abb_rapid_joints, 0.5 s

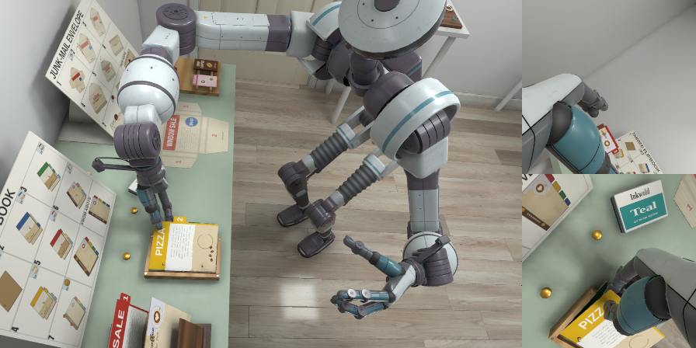R joints 126 28 -89 87 -75 79 -10, 805 62 873, 15 78 -61, -37 -53 -76, 9, tips 26 68 145, 30 97 156, 4 98 158. L joints 17 23 50 142 81 -44 62, 516 419 1033, 65 -76 8, -75 -65 -13, 119, tips 21 13 152, 30 -130 154, 6 -130 154. Torso joints 283. Base. Camera 928 509 1773, -41 -42 -81, -84 52 15
T_ROB_R: MoveAbsJ [126.5,27.8,-89.2,87.1,-75.3,78.9,-9.9], vmax, fine, tool0;
T_ROB_R: g_MoveTo 8.8;
T_ROB_R: Set_thumb [25.8,68.4,144.8];
T_ROB_R: Set_index [30.4,96.6,156.4];
T_ROB_R: Set_middle [4.5,98.5,157.7];
T_ROB_L: MoveAbsJ [17.2,22.6,50.4,141.6,80.9,-44.0,62.5], vmax, fine, tool0;
T_ROB_L: g_MoveTo 119.0;
T_ROB_L: Set_thumb [21.4,13.5,151.9];
T_ROB_L: Set_index [29.9,-129.6,153.6];
T_ROB_L: Set_middle [5.8,-130.1,154.5];
Set_torso [282.7];
Set_base [0.0,0.0,0.0];

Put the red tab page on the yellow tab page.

T_ROB_R: MoveAbsJ [128.0,33.0,-90.0,92.4,-74.1,78.8,-9.8], vmax, fine, tool0;
T_ROB_R: g_MoveTo 8.1;
T_ROB_R: Set_thumb [25.9,68.5,144.8];
T_ROB_R: Set_index [30.4,96.4,156.4];
T_ROB_R: Set_middle [4.4,98.3,157.7];
T_ROB_L: MoveAbsJ [17.5,22.9,50.7,141.8,80.7,-44.1,63.2], vmax, fine, tool0;
Set_torso [278.8];
